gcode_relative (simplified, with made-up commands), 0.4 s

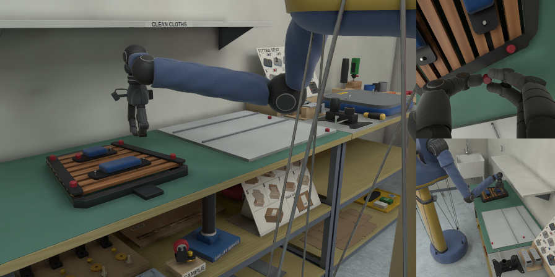R 700 -364 838, -1 0 -100, 64 -77 0, 6, tips 0 -16 158, 15 12 160, -15 13 160. Base. Camera 82 763 1199, 30 -91 -28, -95 -32 0

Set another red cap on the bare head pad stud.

G91 G1 X51.5 Y45.4 Z-4.2 A0.0 B0.0 C0.0 S2.4
